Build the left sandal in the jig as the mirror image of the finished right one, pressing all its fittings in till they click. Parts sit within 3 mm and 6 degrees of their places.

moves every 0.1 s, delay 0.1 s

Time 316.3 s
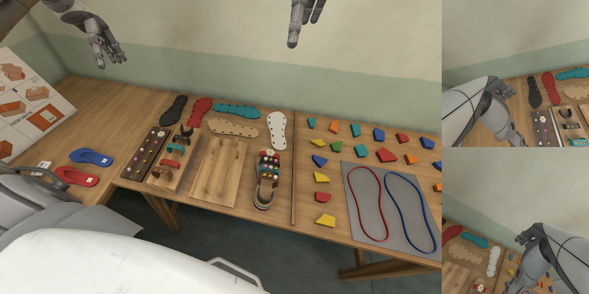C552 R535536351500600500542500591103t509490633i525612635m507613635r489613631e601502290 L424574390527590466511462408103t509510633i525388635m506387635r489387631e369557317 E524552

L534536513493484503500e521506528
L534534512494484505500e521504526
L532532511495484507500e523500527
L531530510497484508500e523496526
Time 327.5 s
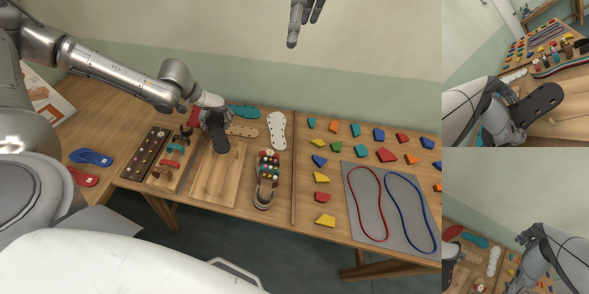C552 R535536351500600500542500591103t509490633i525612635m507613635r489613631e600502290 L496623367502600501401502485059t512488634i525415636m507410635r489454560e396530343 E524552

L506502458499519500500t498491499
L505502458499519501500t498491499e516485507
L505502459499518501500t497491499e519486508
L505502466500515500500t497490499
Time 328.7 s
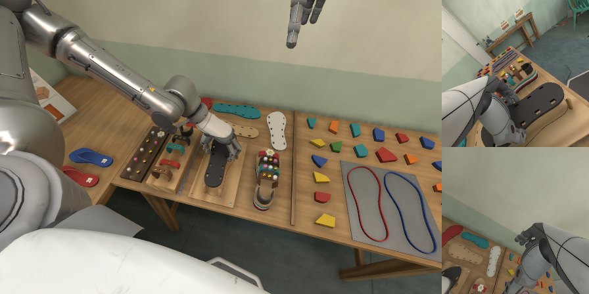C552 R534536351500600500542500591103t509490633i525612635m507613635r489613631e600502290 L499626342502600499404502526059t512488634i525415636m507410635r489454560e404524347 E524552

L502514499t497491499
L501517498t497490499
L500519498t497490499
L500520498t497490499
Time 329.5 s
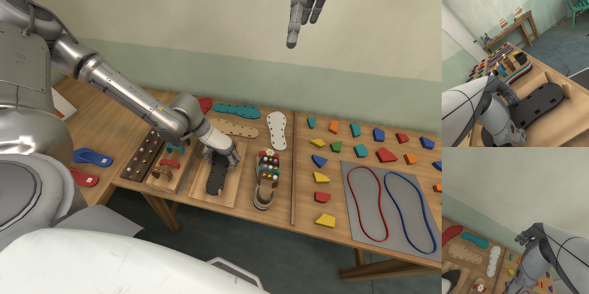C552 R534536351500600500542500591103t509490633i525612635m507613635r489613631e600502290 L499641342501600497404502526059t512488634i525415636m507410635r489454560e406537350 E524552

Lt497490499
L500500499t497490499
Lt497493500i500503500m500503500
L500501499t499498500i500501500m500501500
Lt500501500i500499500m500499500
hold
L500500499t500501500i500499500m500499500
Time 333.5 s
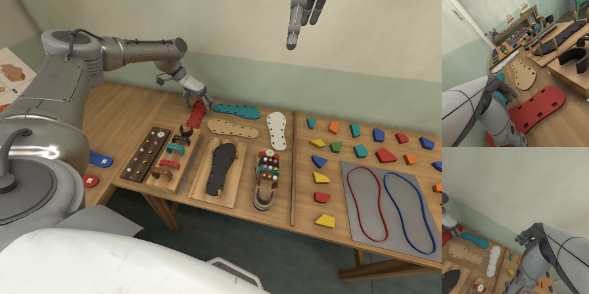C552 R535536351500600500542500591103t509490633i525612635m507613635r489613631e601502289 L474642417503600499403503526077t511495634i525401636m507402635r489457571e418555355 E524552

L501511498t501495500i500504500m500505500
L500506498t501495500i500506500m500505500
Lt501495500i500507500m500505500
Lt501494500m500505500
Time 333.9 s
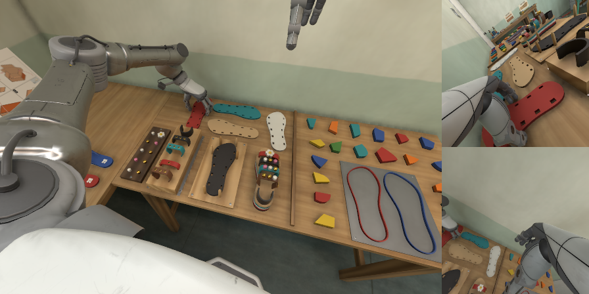C552 R535536351500600500542500591103t509490633i525612635m507613635r489613631e601502290 L474645418502600500403502526067t512491633i525407635m507408635r489457571e419557356 E524552

Li500506500m500505500
Li500505501m499500500
Lt500499501i500505501m500499500
Li500505500
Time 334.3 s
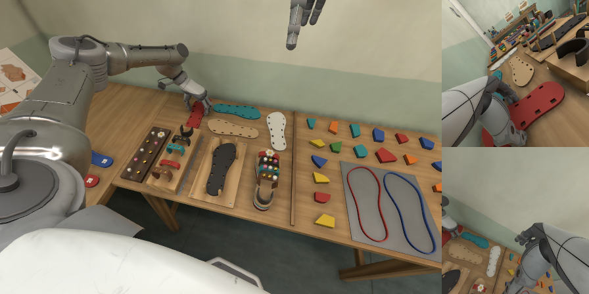C552 R535536351500600500542500591103t509490633i525612635m507613635r489613631e601503290 L474645418502600500403502526063t512491634i525413636m507409635r489457571e419557356 E524552

Li500505500
Lt500499500i500501500
Lt500494500i500501500m500502500r500500499
Lt501490499i500503499m500505499r500500497
Lt501490500
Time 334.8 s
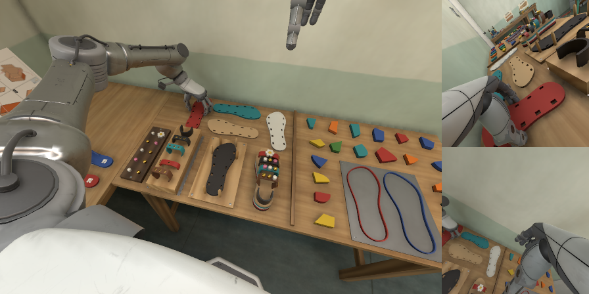C552 R534536351500600500542500591103t509490633i525612635m507613635r489613631e600503290 L475645418502600500403502526062t512491634i526415636m507410635r489457571e419557356 E524552

Lt501489499i499505499r500500497
Lt501489500m499504500r500500497
L501500498t501489500r500500497
L501495497t501489500i500505500r500499497
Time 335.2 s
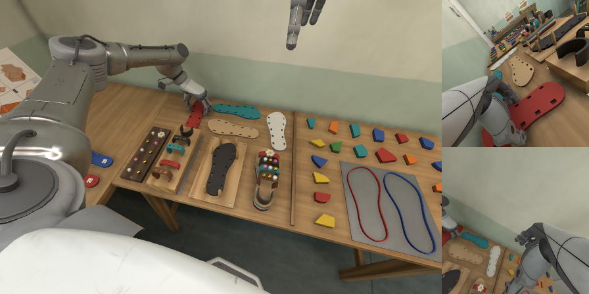C552 R535536351500600500542500591103t509490633i525612635m507613635r489613631e601502290 L474645418502600500403502526060t512490634i525416635m507411635r489457567e419556356 E524552

L501488498e502493501
L500477499t500490500r500499497
L502468497t500490499m500504499r500499497
L505460495t500490499
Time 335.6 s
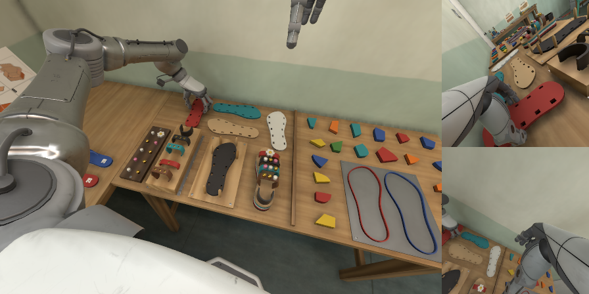C552 R535536351500600500542500591103t509490633i525612635m507613635r489613631e600502289 L475638417502600500403502526059t512489634i526416636m506411635r489456563e417550355 E524552

L511458491t500490499r500499498
L523468483t500490499r500499498e499479500
L536483474t500490499r500499499e503483500
L542493467t500490500r500499499e506487502
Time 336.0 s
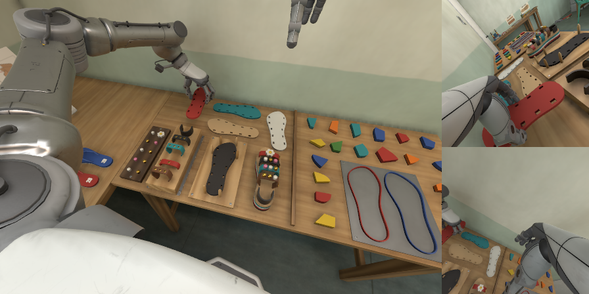C552 R535535351500600500542500591103t509490633i525612635m507613635r489613631e601502289 L482624413502600500403502526059t512489634i526416636m507411635r489454560e414540354 E524552

L539498463t500490500
L531499458500501500500t500490500
L523500452t500490499
L515500448t500490499e492487495
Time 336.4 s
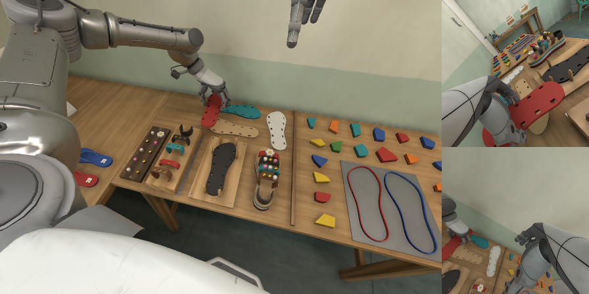C552 R534536351500600500542500591103t509490633i525612635m507613635r489613631e600502289 L496624396502600500404502526059t512489634i526416636m507411635r489454560e413535353 E524552

L509500446t500490499e492484494
L504500446t499490499e492482493
L502501446t499490499e492485493
L501501446t499490499e495486494
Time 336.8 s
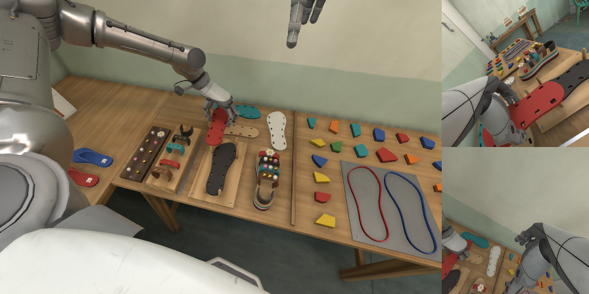C552 R534536351500600500542500591103t509490633i525612635m507613635r489613631e600502290 L499624375502600500404502526059t512489634i526416636m507411635r489454560e409527349 E524552

L500501446t499490500e500482495
L500501447t499490500m501504500e504480496
L500501450t499490500e499491497
L501501458t499490499e489509497
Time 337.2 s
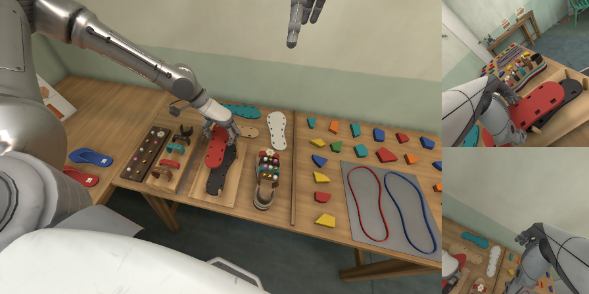C552 R535535351500600500542500591103t509490633i525612635m507613635r489613631e600502290 L499625353502600500404502527059t512489634i526416636m507411635r489454560e408519347 E524552

L501501468t499490499e485521498
L500501481t499490499e491517499
Lt499491499e498506500
Lt499491500
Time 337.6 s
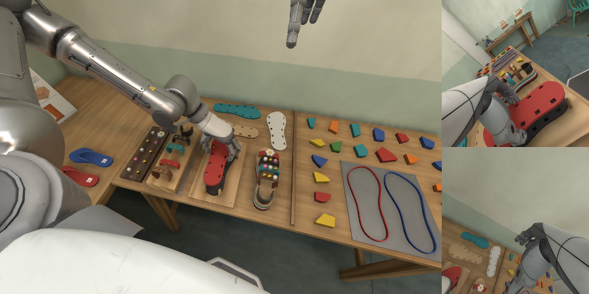C552 R534536351500600500542500591103t509490633i525612635m507613635r489613631e601502290 L499625342502600500404502527059t512489634i526416636m508411636r489454560e403525346 E524552

Lt499490500
Lt499490500
Lt499490499
Lt499490499
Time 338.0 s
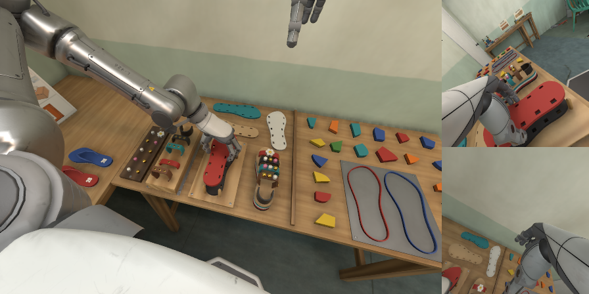C552 R535535351500600500542500591103t509490633i525612635m507613635r489613631e600502290 L499625342502600499404502527059t512489634i526416636m508411636r489454560e403524346 E524552

L500500498t499490499
Lt499490499
L501500498t499490499
Lt499490499
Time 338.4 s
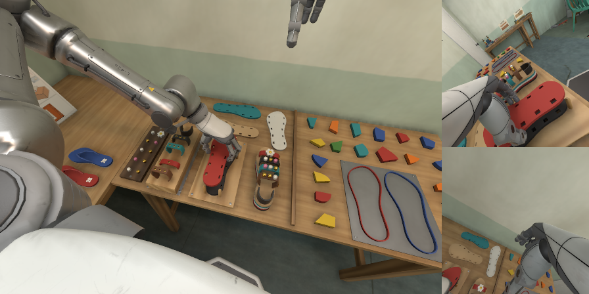C552 R535535351500600500542500591103t509490633i525612635m507613635r489613631e600502290 L499625342502600499404502527059t512489634i526416636m508411636r489454560e403525346 E524552

Lt499490500
L501500499t500490500
L503503499502499500500t500490500
L503507498503498500500t500490499
L502512498503499500500t500490499
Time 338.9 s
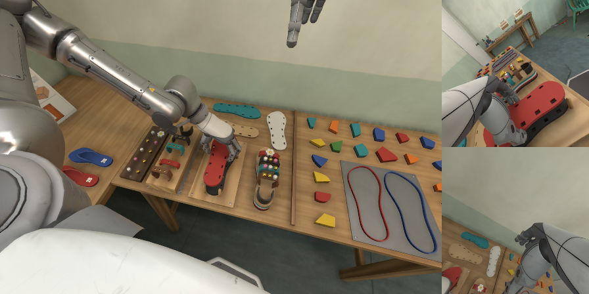C552 R535535351500600500542500591103t509490633i525612635m507613635r489613631e600502290 L499626342502600501403502526059t512489634i526416636m508411636r489454560e402528346 E524552

L501515498t500490499
L501518498t500490500m499505499
L501519499t500490500
L500520499t500490500
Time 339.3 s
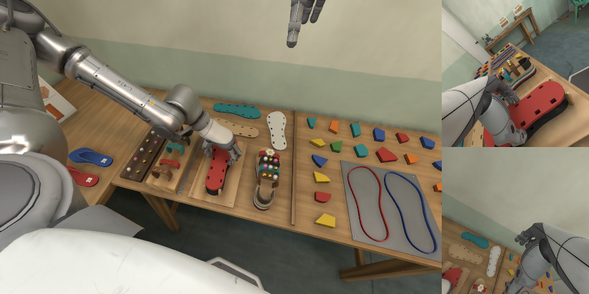C552 R535535351500600500542500591103t509490633i525612635m507613635r489613631e600502290 L500633342502600503403501525059t512489634i526416636m507411636r489454560e402536348 E524552

L500516499t500490499m500504499
Lt500490499
L500501498t500490499
Lt500490499
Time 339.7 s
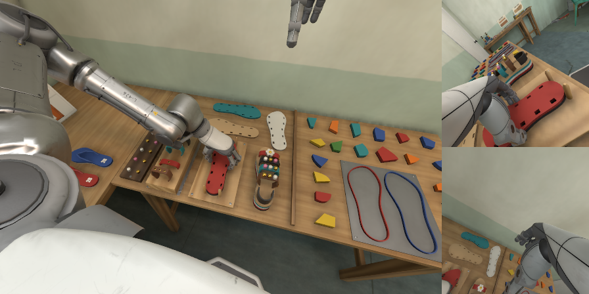C552 R535535351500600500542500591103t509490633i525612635m507613635r489613631e600502290 L500639342502600503403501525059t512489634i526416636m507411635r489454560e402540348 E524552

Lt500490499
L501500499t500495500i499503500m500502500
Lt500499500i500501500m500501500
Lt500501500i500499500m500499500
hold
Lt500501500i500499500m500499500
L500499499i500499500m500498500
Lt499504500i500495500m500495500
L500498498t499507500i500489500m500492500r500502505
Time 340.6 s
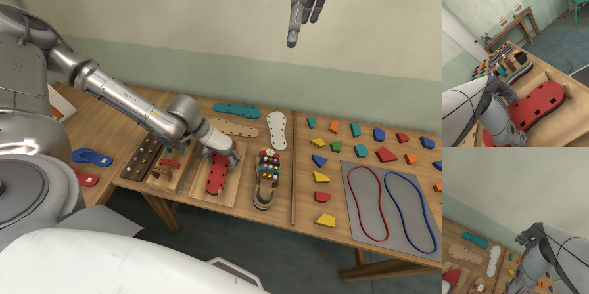C552 R535535351500600500542500591103t509490633i525612635m507613635r489613631e600502290 L500639342502600503403501525064t512492634i526414636m507409635r489454560e402540348 E524552

L501493498t499509500i500486500m500490500
L501483498t499507500i500488500m500492500r500501506
L505473501r500501506
L512466507500499500500t500501500r500501506
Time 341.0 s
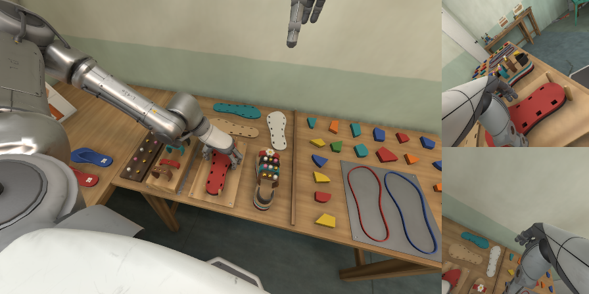C552 R535535351500600500542500591103t509490633i525612635m507613635r489613631e600502290 L500634342502600503403501525086t510501634i526399636m507398635r489455566e402535347 E524552

L523469517500498500500t500499500e526468508
L535483526499497500500m499500500
L543494532499497500500r500500501
L545499534500497501500
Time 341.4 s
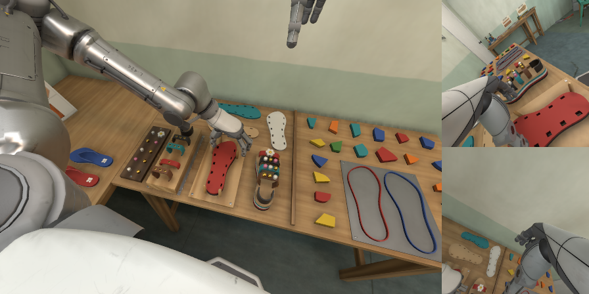C552 R535536351500600500542500591103t509490633i525612635m507613635r489613631e600502290 L511625351503600502403502522087t510501634i526398636m507397635r489457571e416525353 E524552

L545499534500497500500
L544499534500497500500
L544499534500497500500
L544499534500497500500
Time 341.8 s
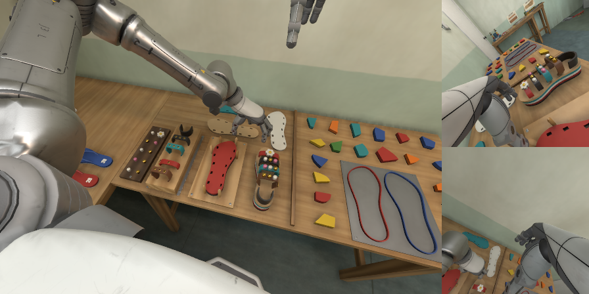C552 R534536351500600500542500591103t509490633i525612635m507613635r489613631e600502290 L529625366502600501402502518087t510501634i526398636m506397635r489457571e435526358 E524552

L544499534500497500500e539525509
L544500534500497500500e540527507
L543504532501497499500e541529505
L539512530501497499500e541535503
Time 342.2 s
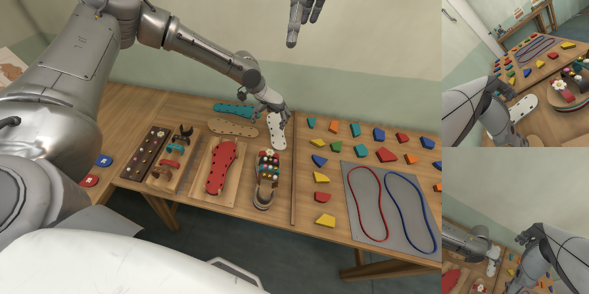C552 R534536351500600500542500591103t509490633i525612635m507613635r489613631e600502290 L548625380501600499401502514087t510501634i526398636m506397635r489457571e451536360 E524552

L530519524e537535501
L516524513501498500500
L506521504501499500500
L500512500
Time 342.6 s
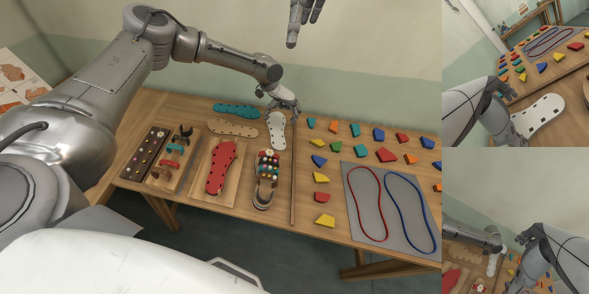C552 R534536351500600500542500591103t509490633i525612635m507613635r489613631e600502289 L559633388502600499401502512087t510501634i526398636m506397635r489457571e461547360 E524552

hold
hold
hold
L500506499t501496500i500501499m500503500
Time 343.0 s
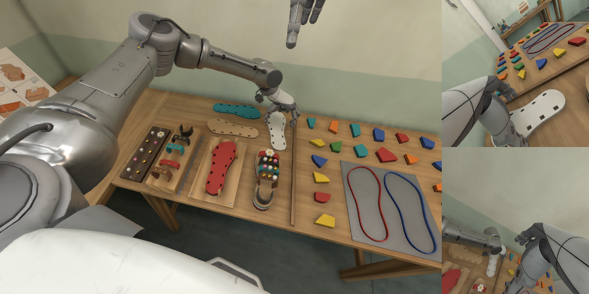C552 R534536351500600500542500591103t509490633i525612635m507613635r489613631e600502290 L559635389502600500401502512087t510501634i526398636m506397635r489457571e461548360 E524552

L499513500t501494500i500503499m500505500
L499516499501499500500i500504500
L499515499t501494500i500506500m500505500
L500513498t501494500i500506500m500505500
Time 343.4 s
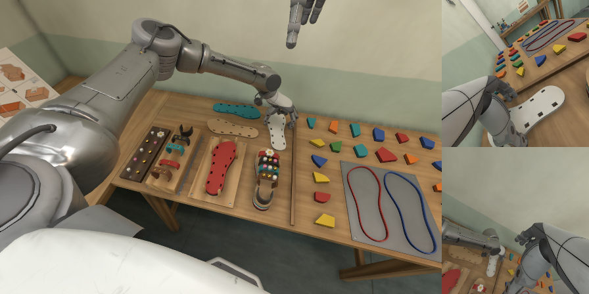C552 R534536351500600500542500591103t509490633i525612635m507613635r489613631e600502290 L559641389502600500401502511077t511495634i526401635m506402635r489457571e462552360 E524552

L500510499500500499500i500505500m500505500
L500505499t501495500i500506500m500505500
Lt501495500i500506500m500505500
Li500505500m500505500
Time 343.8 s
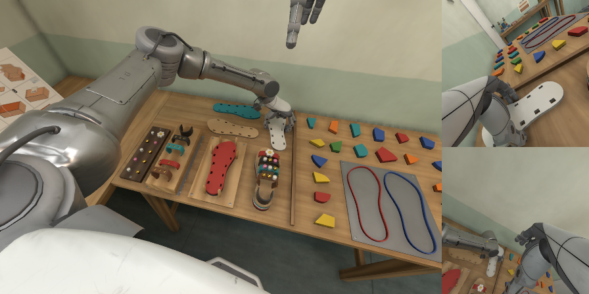C552 R534536351500600500542500591103t509490633i525612635m507613635r489613631e600502290 L559644390502600500401502511066t512490634i526409635m506408635r489457571e462555360 E524552

Lt500499500i500505500m501500500
L500501498i500505500
Li500505500m500499500
Lt500498501i499500500m500501500
Lt500493500i499501500m500503499r500500499
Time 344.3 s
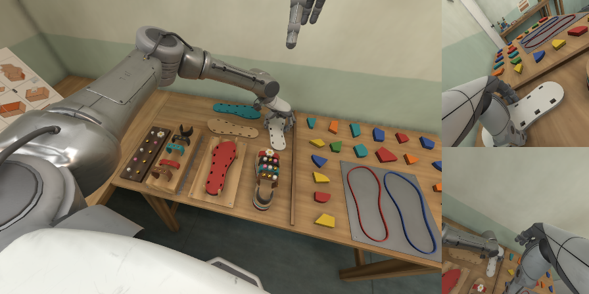C552 R534536351500600500542500591103t509490633i525612635m507613635r489613631e600502290 L559644390502600500401502511062t512490634i526414635m507409635r489457571e462554360 E524552

Lt501489500i499503500m500505499r500500497
Lt501489500
L500500498t501489500i500504500r500500497
L500495498t501489500r500500497
L500488498t500489500i500505500m500504500r500500497e500492500
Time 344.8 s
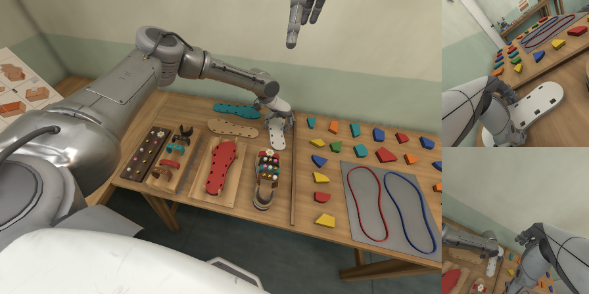C552 R534536351500600500542500591103t509490633i525612635m507613635r489613631e600502290 L559644389502600500401502511060t512488634i525415636m507410635r489456568e462554360 E524552

L500475499t500491499i500505499r500500497
L499464498t500491499r500499497
L491458497500502500500t500491499r500499497
L479459497500503500500t500491499r500499497
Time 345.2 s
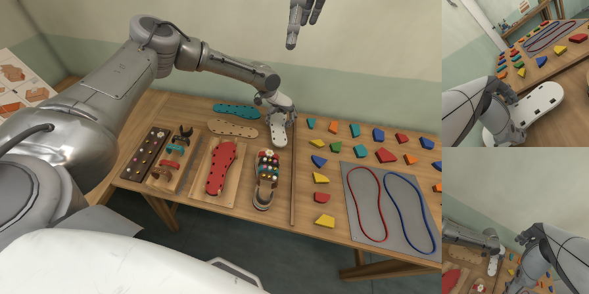C552 R534536351500600500542500591103t509490633i525612635m507613635r489613631e600502290 L558634389503600500401503511059t512488634i526415635m507410635r489456564e458545361 E524552

L462473496500505501500t500491500e466485501
L450487495499507501500t500491499r500499498e458494499
L445497489499508501500t500491500e454499497
L446500482499507500500t500491499r500498499e453500495
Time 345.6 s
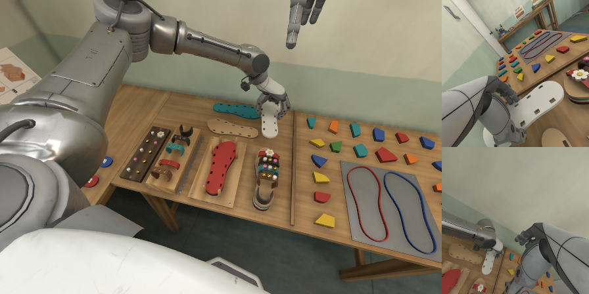C552 R534536351500600500542500591103t509490633i525612635m507613635r489613631e600502290 L542624388502600500402502519059t512488634i526415635m507410635r489455561e440539360 E524552

L450501472499505500500t500491499e454495492
L456501464499504501500t500491499e459491490
L462501457t500491499e464488489
L466501453t500491500e468486488
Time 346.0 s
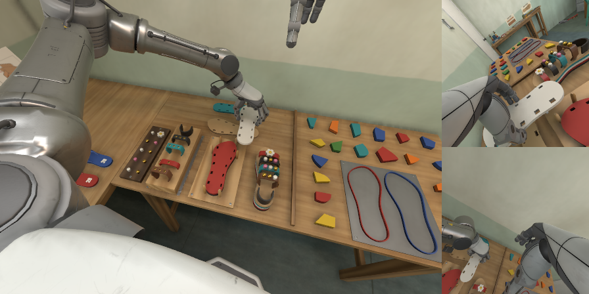C552 R534535351500600500542500591103t509490633i525612635m507613635r489613631e600502289 L522624376502600500403502526059t512488634i526415635m507410635r489453560e422534356 E524552

L468502451t500491500e471485487
L469502451t500491500e471487486
L469502451t500490499e473492486
L472502452t500491499
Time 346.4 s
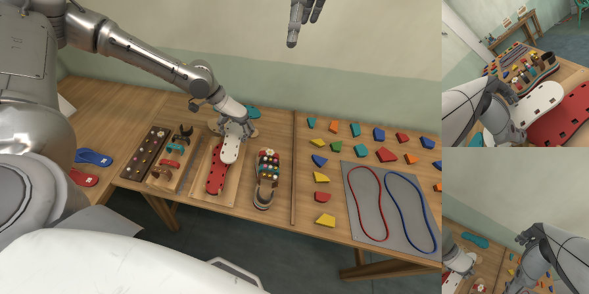C552 R534536351500600500542500591103t509490633i525612635m507613635r489613631e600502290 L508625357502600500403502526059t512488634i526415635m507410635r489453560e409528350 E524552

L478502460t499491499
L484501470t499491499
L492500484t499491499
L498500493t499491499
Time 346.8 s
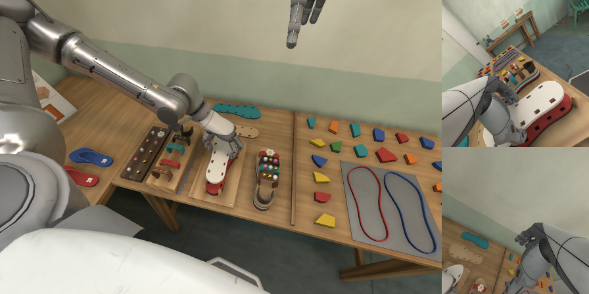C552 R535536351500600500542500591103t509490633i525612635m507613635r489613631e601502290 L499626343502600500403502526059t512488634i526415635m507410635r489453560e400530345 E524552

Lt499491499
Lt499491500
Lt499491500
L501502498502500499500t499491500
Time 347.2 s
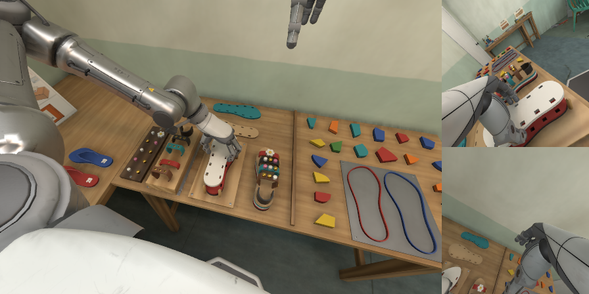C552 R535536351500600500542500591103t509490633i525612635m507613635r489613631e600502290 L499626342502600499403502526059t512488634i526415635m507410635r489453560e400530345 E524552

L502506498503500499500t499490499i500504500
L502510498t499490499
L502512498502500499500t499491499
L501514499t499491499
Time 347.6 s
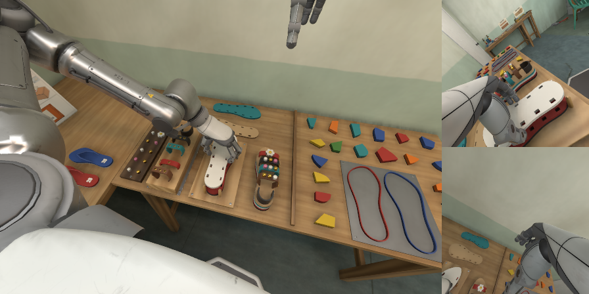C552 R535536351500600500542500591103t509490633i525612635m507613635r489613631e600502290 L499629342503600502404502526059t512488634i526415635m507410635r489453560e399535346 E524552

L500516499t499491499
L500516498t499491499
L501515498t499491499
L501509499t499491499
